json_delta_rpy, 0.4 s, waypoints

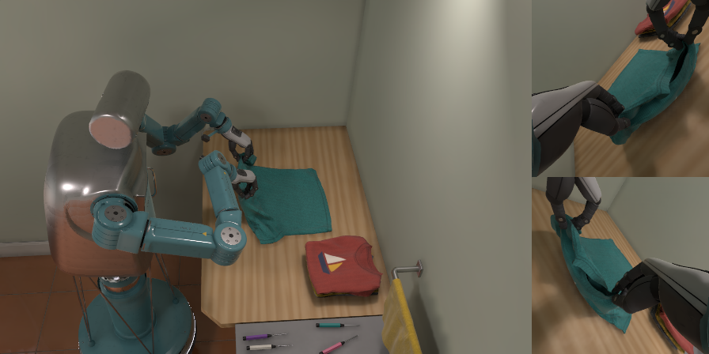R 452 57 899, 0 0 -100, 95 30 0, 0, tips 15 44 122, 22 56 125, 4 54 124. L 460 241 891, 0 0 -100, -97 25 0, 0, tips 16 -42 123, 21 -56 125, 4 -56 124. Base. Camera 335 -1179 2220, 11 70 -71, 99 -14 2

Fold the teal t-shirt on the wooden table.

{"right": {"position": {"x": -33.2, "y": 1.0, "z": -27.2}, "rotation": {"roll": 0.0, "pitch": -1.6, "yaw": 2.9}, "thumb": {"thumb_x": 1.2, "thumb_y": 12.0, "thumb_z": -5.0}, "index": {"index_x": -1.3, "index_y": -10.6, "index_z": -4.2}, "middle": {"middle_x": 0.1, "middle_y": -2.6, "middle_z": -1.2}}, "left": {"position": {"x": -29.2, "y": 1.8, "z": -23.1}, "rotation": {"roll": 0.0, "pitch": -1.8, "yaw": -2.1}, "grip": 0.01, "thumb": {"thumb_x": 1.0, "thumb_y": -14.1, "thumb_z": -5.4}, "index": {"index_x": -0.4, "index_y": 12.8, "index_z": -4.9}, "middle": {"middle_x": 0.4, "middle_y": 2.7, "middle_z": -1.1}}, "base": {"forward": 0.1, "left": -0.1, "turn_left": 0.0}}
